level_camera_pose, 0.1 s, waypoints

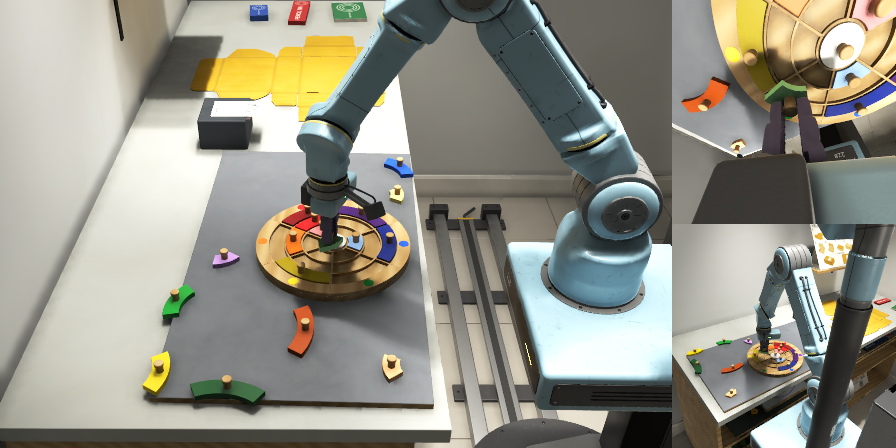R -13 753 1015, -1 100 0, 39 1 92, 13. Base. Camera 859, 0 58 81, 100 0 0
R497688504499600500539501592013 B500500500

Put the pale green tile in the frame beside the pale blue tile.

R503696512500600499553501585000 B500501500
